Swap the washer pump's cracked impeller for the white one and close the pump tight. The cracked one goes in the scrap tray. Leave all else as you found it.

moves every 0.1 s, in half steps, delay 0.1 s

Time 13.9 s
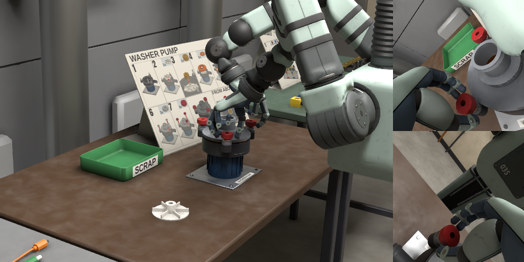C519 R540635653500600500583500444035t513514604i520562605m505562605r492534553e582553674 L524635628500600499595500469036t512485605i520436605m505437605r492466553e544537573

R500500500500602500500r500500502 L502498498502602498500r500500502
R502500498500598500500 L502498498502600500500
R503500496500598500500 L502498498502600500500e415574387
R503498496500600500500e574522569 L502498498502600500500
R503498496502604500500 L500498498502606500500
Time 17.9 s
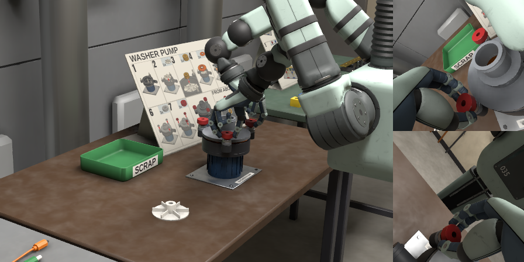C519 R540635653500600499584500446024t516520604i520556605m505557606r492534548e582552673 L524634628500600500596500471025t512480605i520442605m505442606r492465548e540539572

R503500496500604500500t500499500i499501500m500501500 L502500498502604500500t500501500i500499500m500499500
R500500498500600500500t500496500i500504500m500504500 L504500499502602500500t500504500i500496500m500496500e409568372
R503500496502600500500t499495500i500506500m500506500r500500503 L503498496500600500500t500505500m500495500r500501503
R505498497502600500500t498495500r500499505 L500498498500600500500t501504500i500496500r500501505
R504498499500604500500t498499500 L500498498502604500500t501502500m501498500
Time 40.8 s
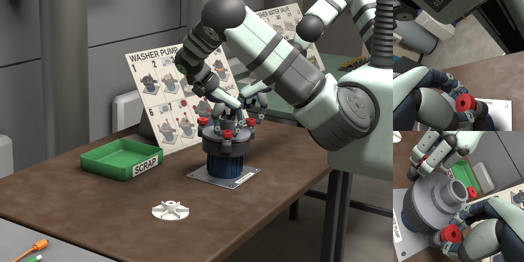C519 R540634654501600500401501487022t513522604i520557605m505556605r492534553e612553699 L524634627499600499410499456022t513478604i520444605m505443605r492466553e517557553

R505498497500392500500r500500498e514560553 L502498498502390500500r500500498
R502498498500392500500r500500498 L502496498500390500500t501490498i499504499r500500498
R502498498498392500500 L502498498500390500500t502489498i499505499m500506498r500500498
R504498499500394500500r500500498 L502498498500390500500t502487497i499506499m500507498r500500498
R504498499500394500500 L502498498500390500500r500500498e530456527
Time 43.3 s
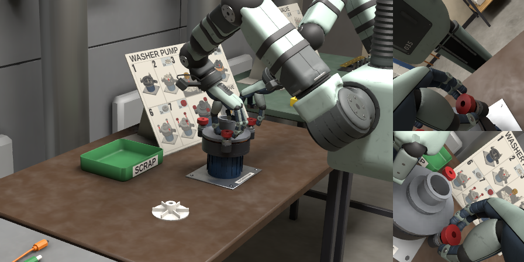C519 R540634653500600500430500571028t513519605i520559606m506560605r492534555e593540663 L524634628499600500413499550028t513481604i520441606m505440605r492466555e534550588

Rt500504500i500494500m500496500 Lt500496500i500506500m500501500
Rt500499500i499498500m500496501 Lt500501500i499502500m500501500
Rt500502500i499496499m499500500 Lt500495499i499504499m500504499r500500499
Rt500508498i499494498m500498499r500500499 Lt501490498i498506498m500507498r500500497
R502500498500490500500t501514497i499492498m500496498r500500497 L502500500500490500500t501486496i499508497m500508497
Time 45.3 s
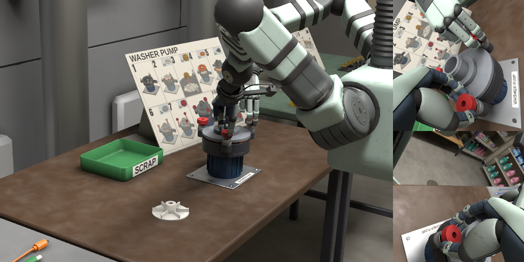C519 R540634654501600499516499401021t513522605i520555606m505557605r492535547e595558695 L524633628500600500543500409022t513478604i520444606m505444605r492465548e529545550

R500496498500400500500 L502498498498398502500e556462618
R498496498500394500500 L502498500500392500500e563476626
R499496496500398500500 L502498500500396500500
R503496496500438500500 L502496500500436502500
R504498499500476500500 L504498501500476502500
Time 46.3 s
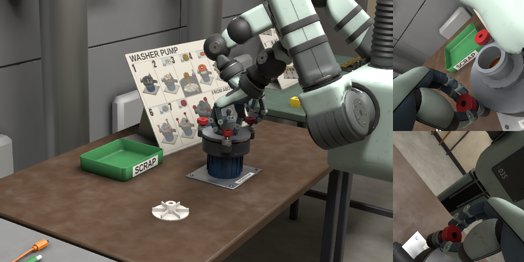C519 R540633653501600499589499455021t512522605i520555606m505557605r491536546e580551666 L524633628500600500598500481022t513479604i520444606m505444605r492464547e545538577

R502482498 L502482498
R502468498 L502470500
R502458498 L502462498
R516460515500508500500 L481462495500502500500
R540472539500520500500 L449468492500508500500
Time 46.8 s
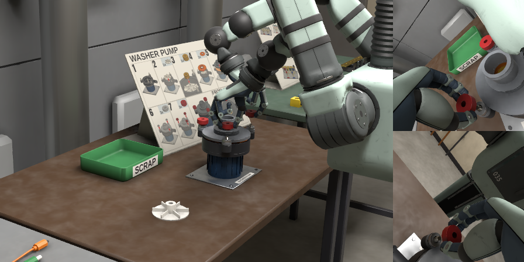C519 R540626654500600499589499455021t512522605i520555606m505557605r491536546e584548667 L524626628500600500598500481022t512479604i520444606m506444605r492464547e546536571

R558498558500542500500 L421482489500518500500
R563530563500562500500e566494583 L407500489502526500500e428530442
R554564553500580500500e563516599 L405522487502536500500
R537586532500592500500e557542609 L411544486500542500500
R525602518500600498500 L431564487500546502500
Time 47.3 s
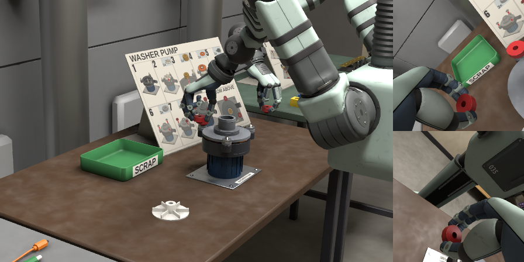C519 R553633668500600499555500416021t512522605i520554606m505557605r491536546e601549690 L502626625500600500591500459022t512479604i520444606m506444605r492464547e529544556

R518604513502602498500 L455584491502550502500
R517598509502598500500i499492498 L475596494502550502500
R513586506502586500500 L486600496502548500500
R508564503500568502500 L494592497502544500500t503485496
R504542503500548502500 L498582498502540500500
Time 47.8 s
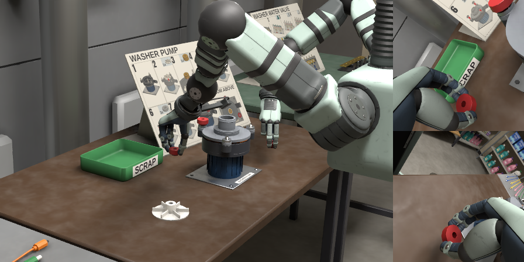C519 R557659671501600500473500404021t512522605i520555606m505557605r491536546e613564708 L492650623500600500566500425022t512479604i520444606m506444605r492464547e513563547

R500520500502526500500 L500560498500530502500
R500508498502510500500 L500540498500522502500
L502520498502512500500
hold
L502500498
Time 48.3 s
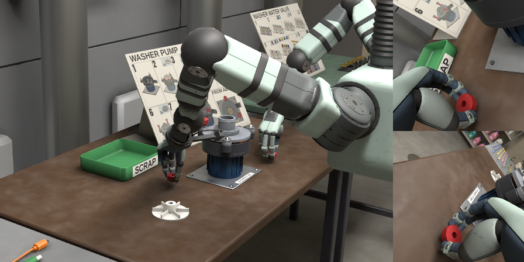C519 R557663671501600500456500410021t512522605i520555606m505557605r491536546e614566710 L492662623500600500549500413022t513479604i520444606m506444605r492464547e509570546

hold
hold
L502502500498500500500
L502506500
L502508498
L500510498
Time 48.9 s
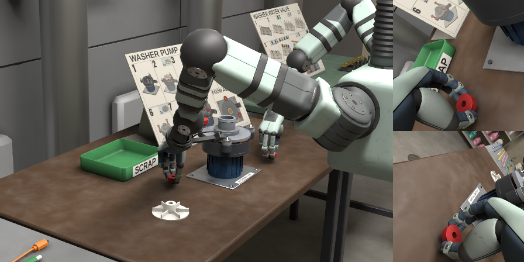C519 R557663671500600500457500410021t512522605i520555606m505557605r491536546e614566709 L492663623500600500549500413022t513479604i520444606m506444605r492464547e509570547

L500510498
L502510498
L502510498
L502498498
hold
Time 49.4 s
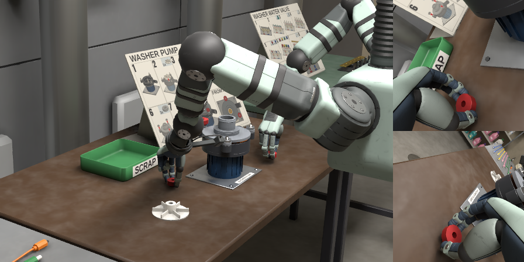C519 R557663671500600500457500410021t512522605i520555606m505557605r491536546e614566709 L492665623500600500549500413022t513479604i520445605m506444605r492464547e508571548

hold
hold
hold
hold
Rt503515496
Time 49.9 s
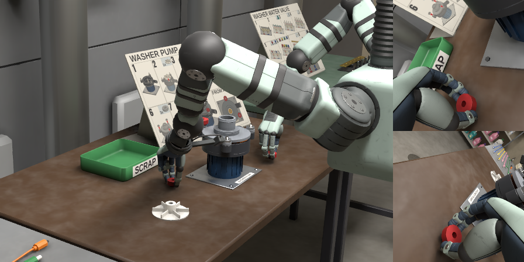C519 R557663671500600500457500410021t512522605i520555606m505557605r491536546e614566709 L492665623500600500549500413022t513479604i520444606m506444605r492464547e509571548

R502502498
R502506498
R502510498
R500510500
R500510500
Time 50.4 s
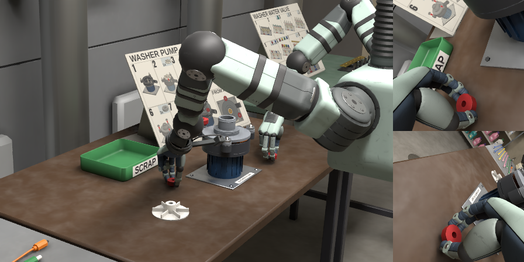C519 R557665671500600500457500410021t513522605i520555606m505557605r491536546e613567710 L492665623500600500549500413022t513479604i520444606m506444605r492464547e509571548

R502510500
R502510498
R502498498
hold
hold
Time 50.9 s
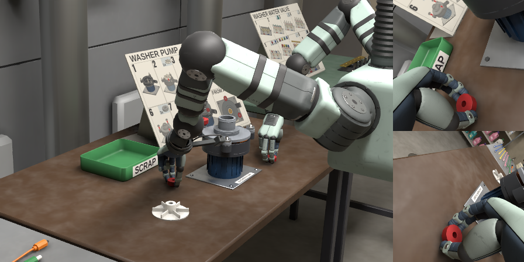C519 R557665671500600500457500410021t513521605i520555606m505556605r491536546e613567710 L492665623500600500549500413022t513479604i520444606m506444605r492464547e509571548

Lt501485496i499508498m499505499
hold
hold
Rt501512497i499494498m500495498 Lt501489497i499506498m500504499
Rt500504499i500498499m500498499 Lt500496499i500502499m500501499
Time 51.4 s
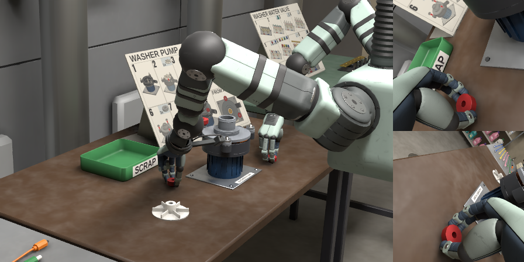C519 R557666671500600500457500410021t513521605i520555606m505556605r491536546e613567710 L492665623500600500549500413022t512479604i520444606m505444606r492464547e509571548

Rt500499500i500501500m500501500 Lt500501500i500499500m501500500
Lm500499500
Rt500499500i500501500m500501500 Lt500501500i500499500m500499500
Ri500501500m500501500 Li500499500m500499500
Rt500497500i500503500m500503500 Lt501503500i500497500m500497500
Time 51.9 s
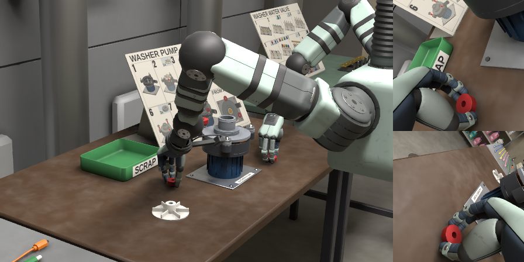C519 R557666671500600500457500410025t513519605i521557606m505558605r491536546e613567710 L492665623500600500549500413026t512481604i520442606m505442606r492464547e509571548

Rt500495500i499506500m500505500r500499503 Lt501505500i500494500m500495500r500501502
Rt500496500r500498505 Li500495500r500501504
Rt500499500m500502501r500498507 Lt500501500r500501504
Lr500501505
Rm500499500r500500504 Lr500501504
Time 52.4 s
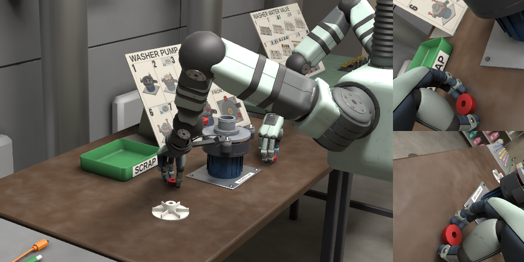C519 R557666671500600500457500410034t513516605i520562606m506563606r491534553e613567710 L492665623500600500549500413035t513485604i520437606m505437606r492466552e508571548

Rt500499500m500500499 Lt500501500i500499500m500499500r500501504
R502498500i500501500m500501500 Lm500498500
L502496498
Rm500501500
R500496498 L502496498
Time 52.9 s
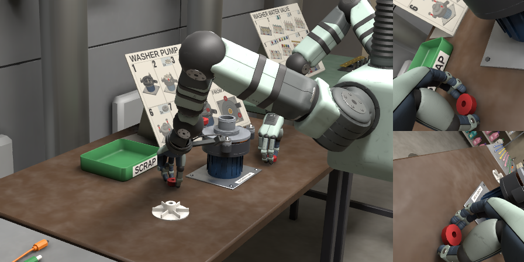C519 R557666671500600500457500410035t513515605i520563606m506563606r491534555e613567710 L492665623500600500549500413037t513485604i520436606m505435606r492467555e509571547

R500488498 L500488500
R502476500i500501500m500501500 L500476500
R503452507500502502500t500496500i500504500m500504500 L502450498
R503432517500508502500t500492500i500508500m500508500 L502430498500502500500m500501500
R504420537500518500500t500491500i500508500m500508500 L504420501500508500500
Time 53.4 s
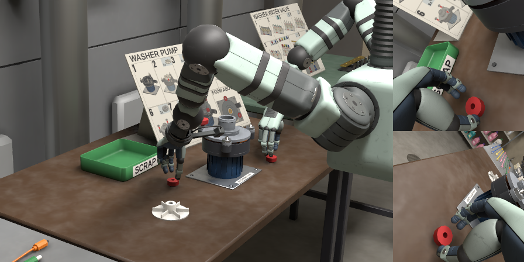C519 R557656673499600500455499411042t513512605i520567606m506567605r491534555e619563709 L492656623500600500548500412037t513485604i520436606m505435606r492467555e512566545

R505418558500530498500t500494500 L504424503500518500500
R503418569500542500500 L503426507500536500500
R503420571500548500500 L505428509500552500500
R502420573502548500500e569496489 L508428511500570500500
R503426567502544500500 L510432516500582500500
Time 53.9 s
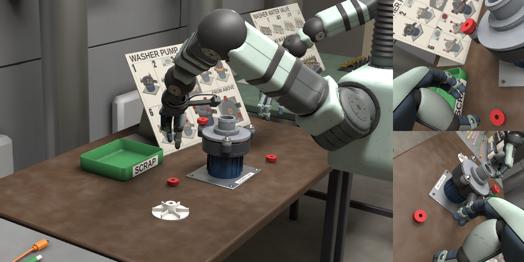C519 R557637689499600500429499430053t513506605i520572606m506572605r491534555e636559706 L493638625500600500520500402037t513485604i520436606m505436606r492467555e516560540

R503440555500534500500 L516440527500594500500
R502456541500524498500 L522450540500602500500
R500478522500512498500 L529464549500608498500
L532476556500610498500
R502498498 L535486558500608500500
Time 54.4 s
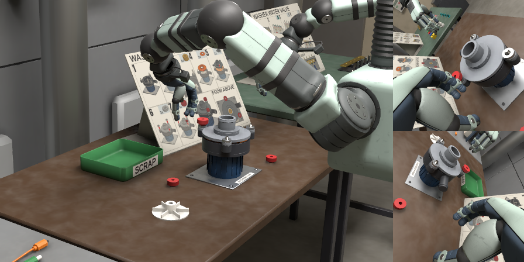C519 R558625700500600500414500448053t513506605i520572606m506572605r491534555e645557704 L498624636500600500428500431037t513485604i520436606m505436606r492467555e516558562

L537490559500606500500
L537492557500600498500
L536494556498592498500
L531504549500578500500
L524512538500564500500
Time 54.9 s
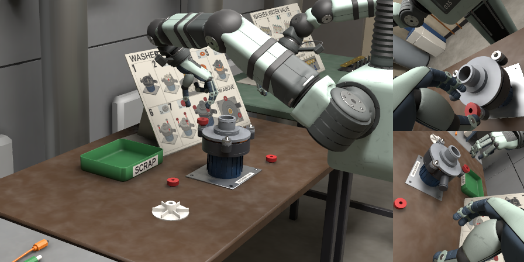C519 R558625700500600500415500448053t513506605i520572606m506572605r491534555e646557704 L507623651500600500400500504037t513485604i520436606m505436606r492467555e520567590

L515518519500546500500e523546560
R501498496 L506522503500528500500e514530537
L501514496500512500500
L501504496500504500500
hold
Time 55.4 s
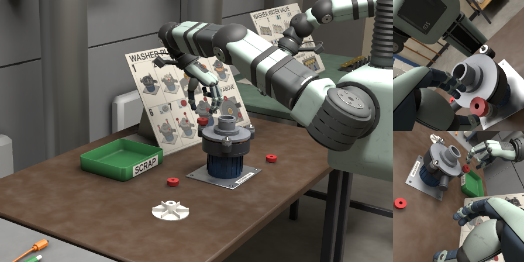C519 R558625700500600500415500448053t513506605i520572606m506572605r491534555e646557704 L509627656500600500406500534037t513485604i520436606m505436606r492467555e525576603

L503500496
L503502496
L501516492
L502532490502498502500t500498500i500503500m500502500
L501536492t500495500i500506500m500506500
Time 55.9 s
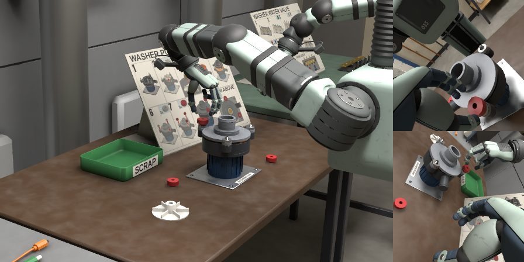C519 R558625700500600500415500448053t513506605i520572606m506572605r491534555e646557704 L509631655500600500406500534036t513485604i520436606m505436606r492467555e524576603

L501530496i500506500
L500518498t500496500i500506500m500506500
Lt500496500i500506500m500506500
Lt500496500i500507500m500503500
L501498496500492500500t500496500i499501499m500500499
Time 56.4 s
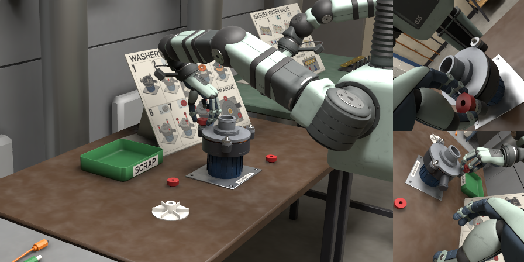C519 R558625700500600500415500448053t513506605i520572606m506572605r491534555e646557704 L509635655499600500406499534024t513480605i521444606m505443606r492467555e524577603

L501500496500450500500t500494499i499505499m500504498r500500499
L501500496500406500500t501486496i498508497m500508496r500500498
L501498494502382500500t502484495i498511497m500510497r500500497
L503498494502376500500t502482494i498511496m500511496
L503496496502378500500r500500498
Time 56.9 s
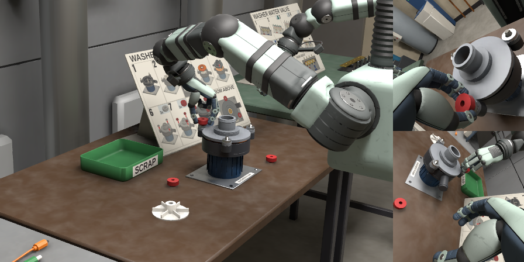C519 R558625700500600500415500448053t513506605i520572606m506572605r491534555e646557704 L509635655499600500410499457021t512478604i520445605m505443605r492466553e517567584

L503496496500376500500t503482494r500500498e480472400
L503496496500376500500r500500498
L503496496500376500500t504482494r500500498
L503496496500378500500
L503496496500378500500t504482495r500500498
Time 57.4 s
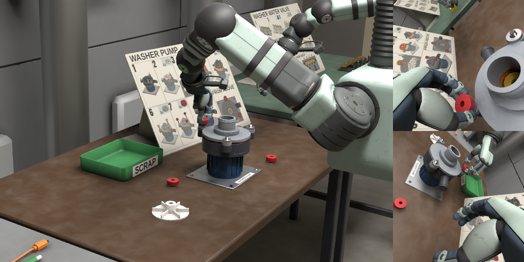C519 R558625700500600500415500448053t513506605i520572606m506572605r491534555e646557704 L509635655500600499498499400021t512478604i520445605m505443605r492466550e516559566

L503498496500378500500
L503498496500376500500
L503498496500376502500i498511497r500499499
L503498496498378502500
L502498498498376502500e573516623
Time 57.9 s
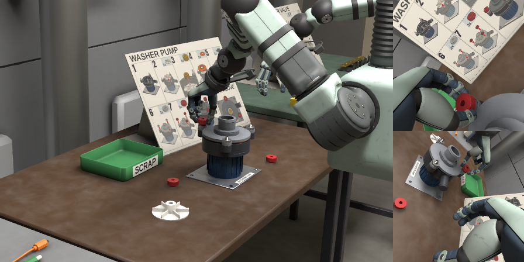C519 R558625700500600500415500448053t513506605i520572606m506572605r491534555e646557704 L509635655500600500588500453021t513478604i520444605m505443605r492466548e532550586

L502498498500382502500t501487496i499509498m499508497
L505498497500424502500t500495499i500503499m500503499e551524575
L505498497500470500500t500499500i500499500m500499500
L503498496t501500500
Lt501501500i499499500m500499500
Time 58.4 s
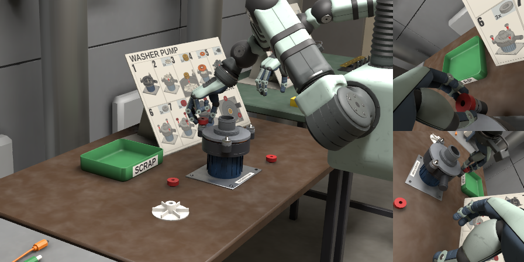C519 R558625700500600500415500448053t513506605i520572606m506572605r491534555e645557704 L509635655500600500600500508024t513479604i521443606m505442606r492465548e541554601

Li500499500
Lt500503500i500497500m500497500
Lt500505500i500494500m500494500r500501502
Li499494499m500495499r500501505
Li499497499m500498499
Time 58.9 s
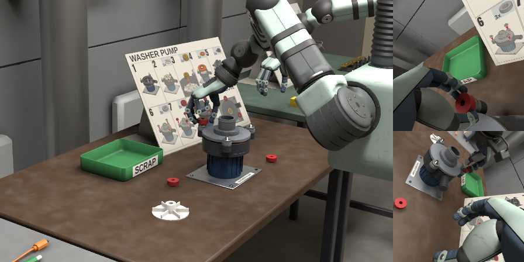C519 R558625700500600500415500448053t513506605i520572606m506572605r491534555e646557704 L509635655500600500600500507034t513483604i521437606m505436606r492466550e541555601

Li499499500r500500504
L501500496500530500500m500501500r500500503
L501500496500578500500
L499498494502612500500t499500500i500501500
L499496492502622498500
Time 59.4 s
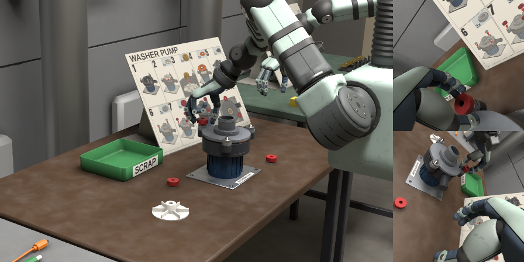C519 R558625700500600500415500448053t513506605i520572606m506572605r491534555e645557704 L509635655500600499592500461035t513485604i520436606m505437605r492467555e534550589

L501496494502624498500
L502498498502624498500
L502498500502622500500
L500498498502624500500e448548455
L498498498502624500500
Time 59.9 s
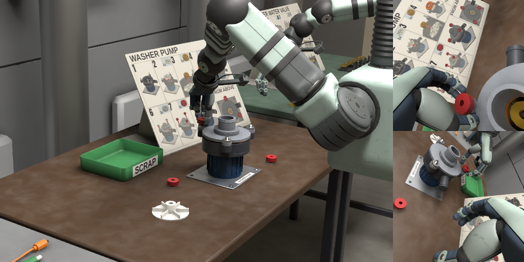C519 R558625700500600500415500448053t513506605i520572606m506572605r491534555e646557704 L509635655499600499506499400035t512485604i520437605m505437605r492467555e518556567

L498498498502624498500
L498498498500622498500
L500500498500622500500
L500500498500622500500
L502500498500622498500
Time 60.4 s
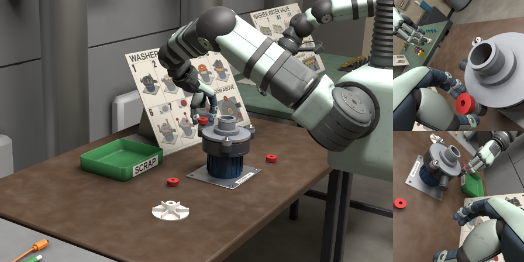C519 R558625700500600500415500448053t513506605i520572606m506572605r491534555e646557704 L509635655499600500419499441035t512485604i520437605m505437605r492467555e516564577

L502498498500622498500t500496500i500504500m500503500
L501500496500622500500t500495500i500505500m500505500
L501498496500590502500i500505500
L503498496498542500500t500496500i500505500m500505500
L501498492498480500500t500496500i500501500m500505500
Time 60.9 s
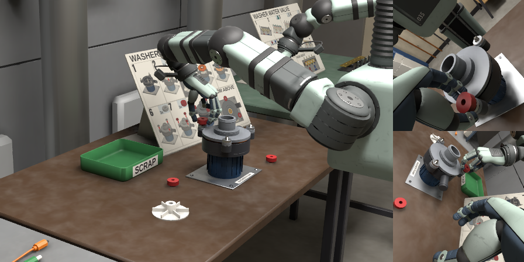C519 R558625700500600500415500448053t513506605i520572606m506572605r491534555e646557704 L509635655500600500406500534026t512480604i520442606m505442605r492467555e523578603

L501500492500422500500t500496500
L501498492500386500500t501500500i500502500m501500500
L501498494500376500500t503494499i500505499m500502499
L503498494500376500500t504489497i499507498m500505498r500500498e473454392
L503496496500374500500t503485496i499507498m499508497
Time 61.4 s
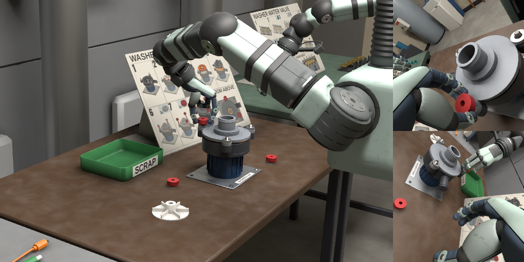C519 R558625700500600500415500448053t513506605i520572606m506572605r491534555e646557704 L509635655500600500410500457024t512479605i520444605m506442605r492467555e518568587

L501496496500376500500m499508497r500500497
L502496498500376500500i499507498m499509497
L502496498500374500500r500500498
L501496496500378502500r500500498
L501498496500378502500r500500498e536464528
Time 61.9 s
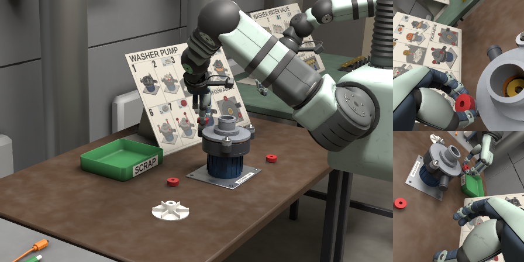C519 R558625700500600500415500448053t513506605i520572606m506572605r491534555e646557704 L509635655500600499511499401022t513478604i520444605m505443605r492467551e518556567

L501498496500376502500
L501498496500376500500t501487497r500500498
L501498496500378500500
L499498496498374502500
L499498496498376502500r500499499
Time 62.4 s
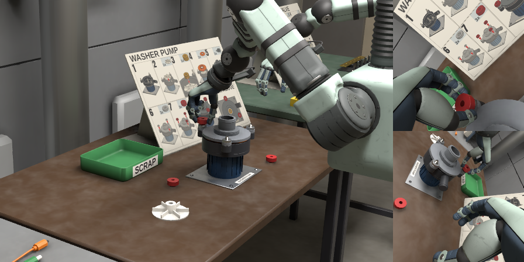C519 R558625700500600500415500448053t513506605i520572606m506572605r491534555e646557704 L509635655501600500589500455022t513478604i520444605m505443605r492467549e530550583

L501498496500406502500t500494499i500503500m500504499
L503498496500456502500t500499500i500499500m500499500r500500501
L501498494500520500500t500500499r500501501
L501498494500578500500t500500499i500499500m500499500e452478432
L501498494500612500500t500501500i500499500m500499500
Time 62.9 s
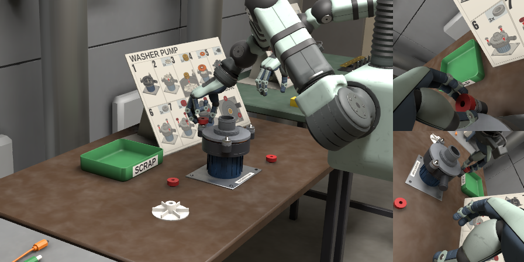C519 R558625700500600500415500448053t513506605i520572606m506572605r491534555e645557704 L509634655500600500598500482025t514480604i520443605m505442605r492467549e538552594

L503500494502624498500t499501500i500498500m500498500
L503500496502626498500t499505500i500495500m500495500
L504498499502624498500t499504500i499495500r500500503
L504496499502624500500r500500504
L502496498504624501500i500499500r500500504
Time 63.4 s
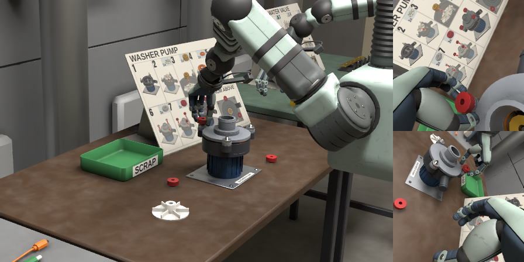C519 R558625700500600500415500448053t513506605i520572606m506572605r491534555e646557704 L509635654500600499528499404035t513484604i520436606m505437605r492467551e520554568

L498498498504624499500r500499504
L498500498502626498500
L498500498502626500500
L500498500502624500500
L500498500500624500500
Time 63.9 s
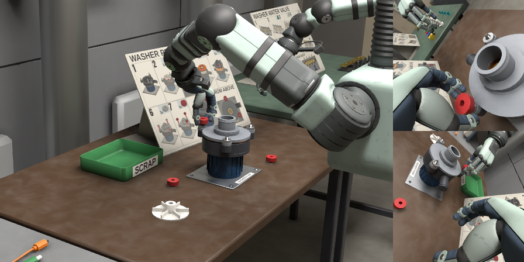C519 R558625700500600500415500448053t513506605i520572606m506572605r491534555e646557704 L509635655499600500426500433035t513484604i520437606m505437605r492466555e516564577

L502500498500622500500i500501500m500501500
L503500496500622500500t500496500i500505500m500504500
L501500496500620500500t500495500i500506500m500505500
L501498496498590500500t500495500i500506500m500505500
L503498496498542500500t500496500i500506500m500505500
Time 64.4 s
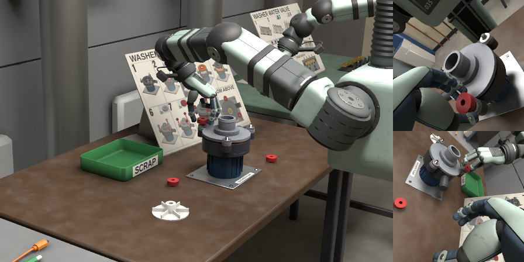C519 R558625700500600500415500448053t513506605i520572606m506572605r491534555e646557704 L509635655500600501404499530026t513480604i520442606m505441605r492466555e523577602

L501498494500480500500t500496500i500501500m500505500
L501498492500422500500t500501500m501506500
L501498492500388500500t501496499i499504499m500502499
L501498494500376500500t503490498i499507499m500504498r500500498
L501498496500376500500t503484496i499509498m499506497e471458392
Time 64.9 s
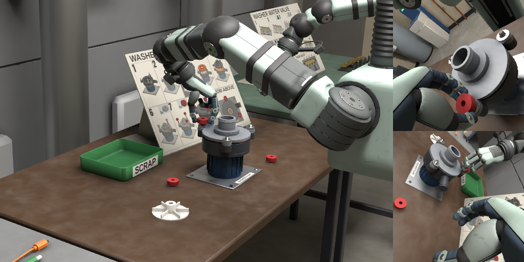C519 R558625700500600500415500448053t513506605i520572606m506572605r491534555e646557704 L509635655499600500406499467023t512480604i520444606m505443606r492466555e518568587

L503498496500374500500i499507498m500508497r500500497
L501498496500376500500t502485496i499508498m500509497
L501496496500376500500m500508497r500500498
L501496496502408500500t501493499i499504499m500504499r500500499
L501496496502456500500t500501500i499500500m499500500r500500501
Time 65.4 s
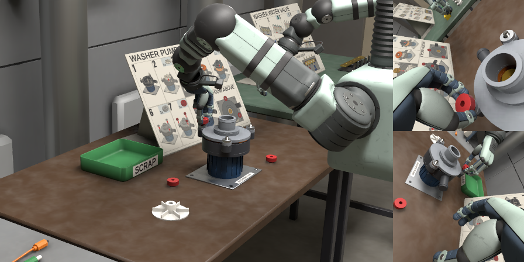C519 R558625700500600500415500448053t513506605i520572606m506572605r491534555e646557704 L509635655500600500481500402022t512478604i521445606m505443606r492466552e515560566

L501498496500488500500
Lt501501500i500499500m500500499
Lt501501500m500500499
Lt500502500i500499500m500499500
Lt500505500i500494499m500495500
Li500492499m500494499r500500501
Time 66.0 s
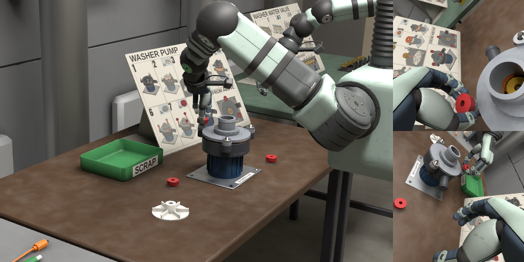C519 R558625700500600500415500448053t513506605i520572606m506572605r491534555e646557704 L509635654500600500486500401028t512481604i520441606m505440606r492466553e516559566

Lm500496499r500500502
Li500498500m500499500
hold
Lm500501500
hold
Li500501500
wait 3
L501498496
hold
hold
L501498496500508500500
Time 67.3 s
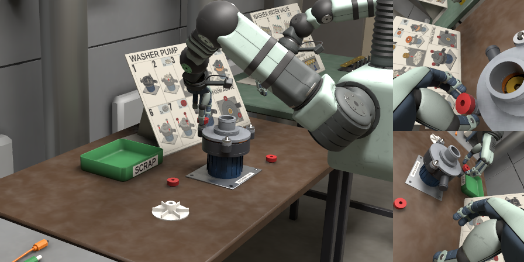C519 R558625700500600500415500448053t513506605i520572606m506572605r491534555e646557704 L509635654500600500486500401035t512485604i520437605m505437605r492466555e516559566

L500500498500550500500
L498500500500594500500
L498500502500616498500
L498500500500622498500
L502500498502624500500
